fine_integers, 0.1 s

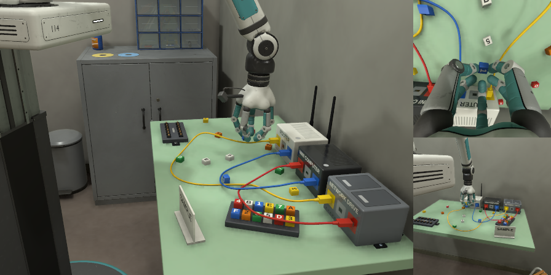R 570 215 78, -5 1 -100, 40 92 -1, 24, tips 0 -22 146, 24 -3 146, 11 15 144, -11 16 145, -18 -6 144. Base. Camera 658 -753 472, -20 90 -39, 97 23 1
57017,21469,7781,-6246,-30302,36,2402,0,-2180,14606,2437,-294,14598,1086,1535,14412,-1144,1571,14451,-1824,-598,14427,0,0,0

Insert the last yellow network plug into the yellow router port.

56913,22237,7566,-1922,-30680,-654,2490,0,-1986,14509,1968,-632,14480,1186,1719,14470,-1223,1724,14516,-1877,-602,14433,19,8,-2
